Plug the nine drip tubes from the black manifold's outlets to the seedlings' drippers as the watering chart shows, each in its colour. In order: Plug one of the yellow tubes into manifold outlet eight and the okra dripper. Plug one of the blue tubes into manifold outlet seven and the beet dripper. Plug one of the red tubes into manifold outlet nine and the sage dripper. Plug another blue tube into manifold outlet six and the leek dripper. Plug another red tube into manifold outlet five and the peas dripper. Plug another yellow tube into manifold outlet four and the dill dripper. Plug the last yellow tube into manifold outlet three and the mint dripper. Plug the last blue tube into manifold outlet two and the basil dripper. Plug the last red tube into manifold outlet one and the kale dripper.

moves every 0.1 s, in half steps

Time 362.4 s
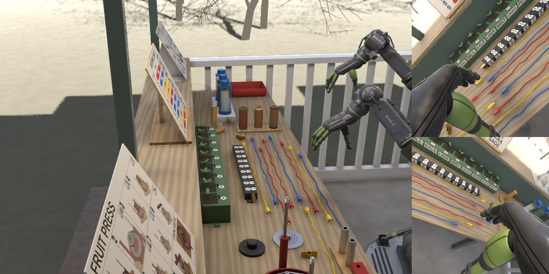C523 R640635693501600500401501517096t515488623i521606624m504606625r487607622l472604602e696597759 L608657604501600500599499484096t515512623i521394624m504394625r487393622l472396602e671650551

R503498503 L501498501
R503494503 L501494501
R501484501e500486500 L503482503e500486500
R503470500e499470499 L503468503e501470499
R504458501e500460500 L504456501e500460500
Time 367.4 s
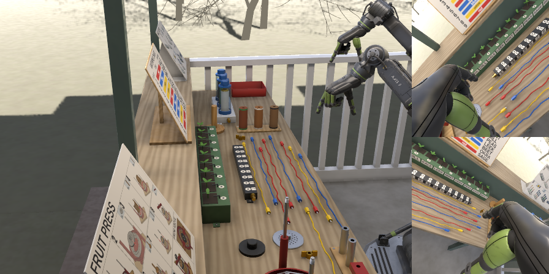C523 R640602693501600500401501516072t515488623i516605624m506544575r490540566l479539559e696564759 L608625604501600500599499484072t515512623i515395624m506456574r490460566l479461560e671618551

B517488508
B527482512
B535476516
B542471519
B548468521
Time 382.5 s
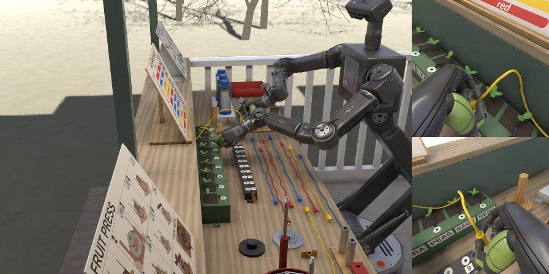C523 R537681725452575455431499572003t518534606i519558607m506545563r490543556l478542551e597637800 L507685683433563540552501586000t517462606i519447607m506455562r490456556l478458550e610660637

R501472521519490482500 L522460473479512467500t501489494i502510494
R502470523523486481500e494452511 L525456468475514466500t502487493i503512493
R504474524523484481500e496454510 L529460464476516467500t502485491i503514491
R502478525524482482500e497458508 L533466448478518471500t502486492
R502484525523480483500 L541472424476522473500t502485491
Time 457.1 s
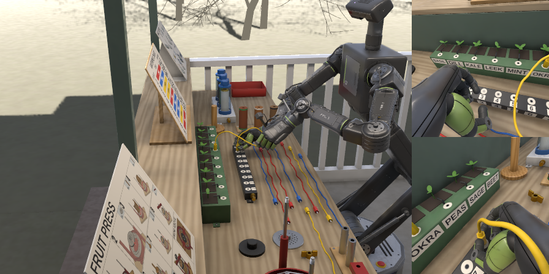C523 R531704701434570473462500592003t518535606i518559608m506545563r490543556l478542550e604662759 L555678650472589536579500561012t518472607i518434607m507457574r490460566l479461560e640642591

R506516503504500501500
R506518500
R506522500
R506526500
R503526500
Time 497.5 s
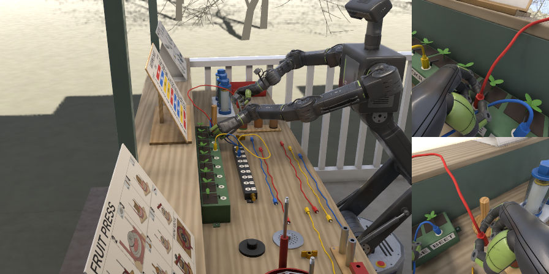C523 R536675764452576457433500574002t518534606i519558608m506545562r490543556l478542551e618633828 L503694724431564535554514583001t521464605i521441608m507456565r490459558l478459552e602648677

Lt496509502i497492500m500499507r500501507l500501504
Lt496510502i498493500m500500506r500500505
L501498499t497507500l500500502
L501498499i499500500r500500502
Li500501500
Ll501500501
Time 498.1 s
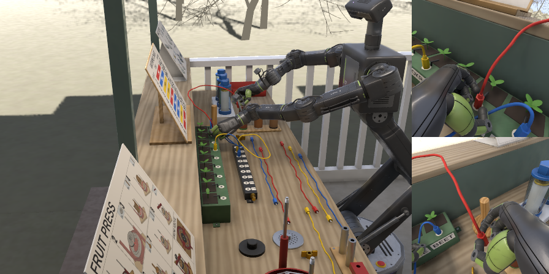C523 R536675764452576457433500574002t518534606i519558608m506545562r490543556l478542551e618633829 L503694724431564535554513583015t517475606i517433608m507456574r490460566l478460558e602648677

L504496496
L513486490t499500500
L524472485l500501501e488494453
L534454478499504499500t500498500e483486430
R503498492 L540438472497508494500t501498500e484482418
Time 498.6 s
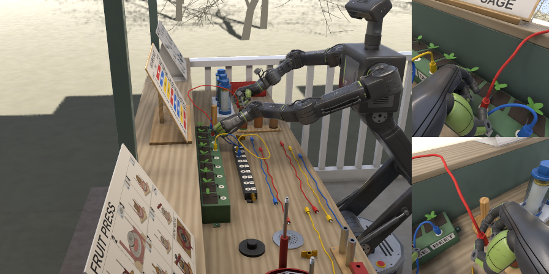C523 R536675764452576457433500574002t518534606i519558608m506545562r490543556l478542551e618633829 L506690722431564535554513583015t516475606i517434608m507456574r490460566l478460559e600647666

R506502469499506504500 L549426464496514487500e486472405
R509506441494512508500 L553422457495520480500l501500501e489460399
R513510413493516513500t501510495i501489493 L558442439493520482500t501499500e500466394
R513514393491520514500t501509496i501490494 L561470422493516484500e514478394
R513516384490522515500t501510496 L562492412493512484500e526486397
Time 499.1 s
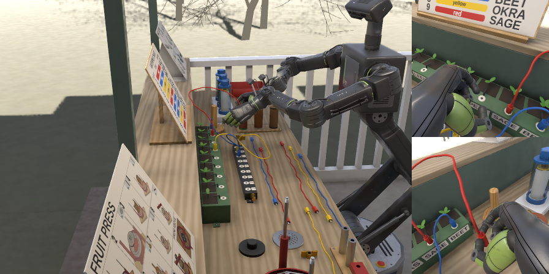C523 R537677746441570459442499581002t518534606i518558607m506545562r490543556l478542551e608642815 L523674708448575540568508573013t517472606i517434608m507456574r490460567l479461560e599639638

R509518386491522517500t501509496e457568380 L561500410492510486500e533488402
R500530394493522515500e482586375 L561504410493510487500e540488406
R489540402491520514500t500510496e506592374 L562502412493508487500e545486409
R479550418491516511500e524584384 L562502412493508487500e552482413
R474560436494514508500t501513494i503488492e527562401 L561504413493510487500e558480416
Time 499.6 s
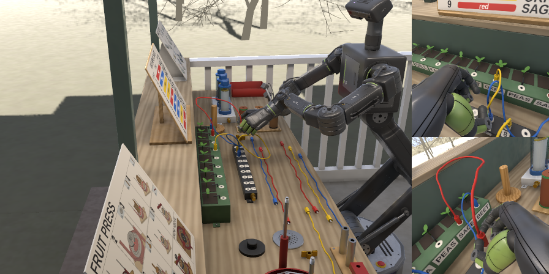C523 R535687718426558467459500591002t518534606i518558608m506545562r490543556l478542551e605663782 L540676683460583539574504567012t517472606i517434608m507456574r490460567l479461560e610636613

R475554463497508506500t501515493i503486491e518532435 L559504412493510487500e564478419
R480538486499502504500t501517491i503484489e508512470 L558504416492508489500e566476428
R489520500t502518489i503482487 L549502433493506490500
Rt502518490i503482488 L535502455496506493500
Rt501513493i502486491m500500499r500500499 L517500478499504496500
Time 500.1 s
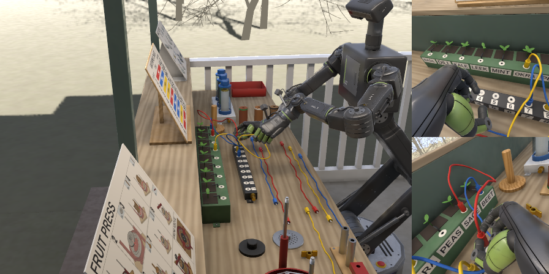C523 R531696713423555469462500593002t518535606i518558607m506545562r490543556l478542551e608668773 L554677663471589536579501561012t517472606i517434608m507456574r490460567l479461560e626630595

Rt500508496i502490494
hold
hold
Rt500509496m500500501
hold
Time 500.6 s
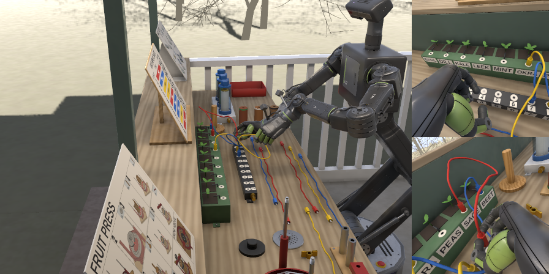C523 R531696713423555469462500593002t518534606i518558607m506545562r490543555l478542550e608668773 L554678662472589537580500561012t517472606i517434608m507456574r490460567l479461560e627630594

L503498503
R501498504
L501498504
hold
hold
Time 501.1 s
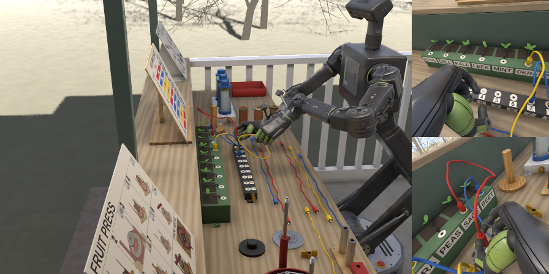C523 R530696713423555469462500593002t518534606i518558607m506545563r490543555l478542550e608668773 L554678662472589537579500561012t517472606i517434608m507456574r490460567l479461560e627630595

hold
hold
hold
hold
R500512503
R497524506
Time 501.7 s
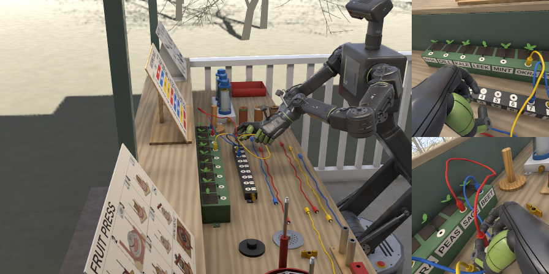C523 R530698713423555469462500592002t518534606i518558607m506545563r490543555l478542550e608668773 L554678662472589537579500561012t517472606i517434608m507456574r490460567l479461560e627630595

R499524504
R500516503
R501512501
R501508501
R503508500510500502500
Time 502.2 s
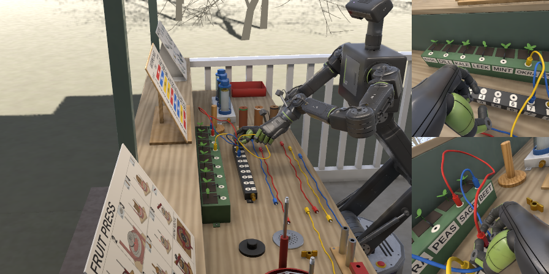C523 R530702713423555469462500592002t518534606i518558607m506545563r490543555l478542550e609669772 L554678662472589537579500561012t517472606i517434608m507456574r490460567l479461560e627630595

R503510497520500503500
hold
R503504500506500500500t499511495i502489493r500500501
Rt500514493i503487492
Rt500516492i503485490
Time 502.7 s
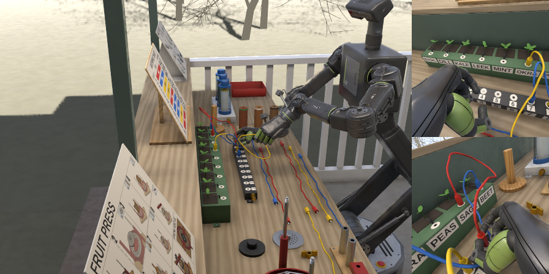C523 R530703713422557474462490592002t518535606i518558607m506545563r490543556l478542551e609669769 L554678662472589537579500561012t517472606i517434608m507456574r490460567l479461560e627630595

Rt502519490i504483490
Rt502520488i504481488
Rt502521487i504480487
hold
hold
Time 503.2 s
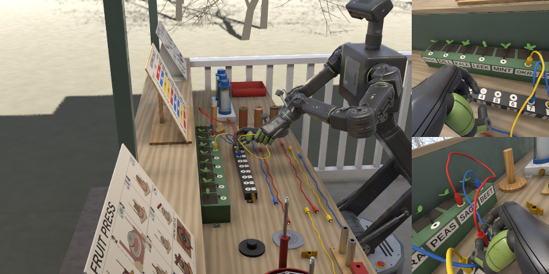C523 R530703713422557474462490592001t519536606i518558608m506545563r490543556l478542551e609669769 L554678662472589537579500561012t517472606i517434608m507456574r490460567l479461560e627630595

hold
hold
R504504501507500499500
R507506502516500499500
R507512502517500500500e496496487
R504516501513500502500
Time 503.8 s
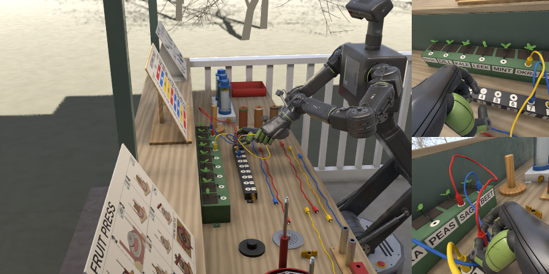C523 R530704713422559479462482591001t520536605i518558608m506545563r490543556l478542551e608669768 L554678662472589537579500561012t517472606i517434608m507456574r490460567l479461560e627630595

R504518501
R506522503503500500500
R504526504
R504528504
hold
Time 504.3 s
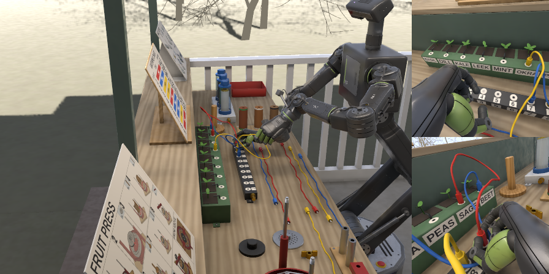C523 R530706713421558481462478590000t522537605i519559607m506545563r490543556l478542551e609669766 L554677662472589537579500561012t517472606i517434608m507456574r490460567l479461560e627630595

R506520503
hold
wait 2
R503508503
R503500503t499519489
R503498503t499513493i503485491m500499503r500499502l500499501
